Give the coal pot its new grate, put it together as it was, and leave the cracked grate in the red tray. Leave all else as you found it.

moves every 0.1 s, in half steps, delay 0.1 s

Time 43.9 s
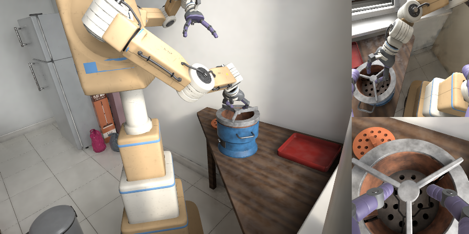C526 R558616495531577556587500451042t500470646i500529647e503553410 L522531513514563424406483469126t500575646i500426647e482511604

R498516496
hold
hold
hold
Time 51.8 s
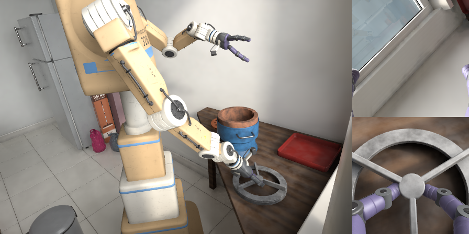C526 R560664424562577518529500404024t500481645i500521646e481569395 L571555503576537446501582557126t500575646i500426647e482552578

L507564520421432567500e481534470
L501564522424432562500e481532470
L496568523426430558500e478532471
L491568523430430556500e480528472
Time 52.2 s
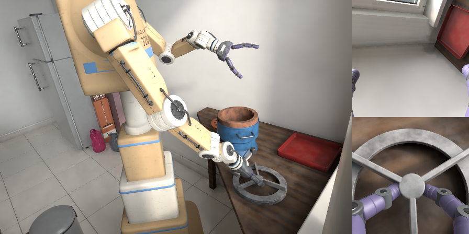C526 R560664424562577518529500404024t500481645i500521646e481569395 L572567507579546459451587503126t500575646i500426647e479557574

L485566521434432552500e480526472
L481566521440434546500e480524474
L477562519443436541500e479522476
L475558515448438537500e481518477
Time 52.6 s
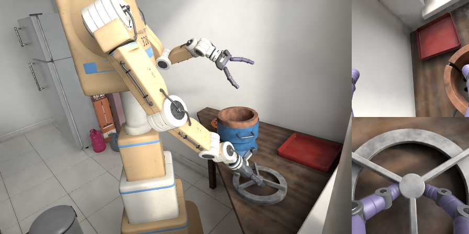C526 R560664424562577519529500404024t500481645i500521646e481569395 L569584513576560474441546434126t500575646i500426647e473564567

L473556514454440535500e483516478
L470554515457442533500e484514479
L471546513463448527500e486512480
L472540509467452525500e487510483
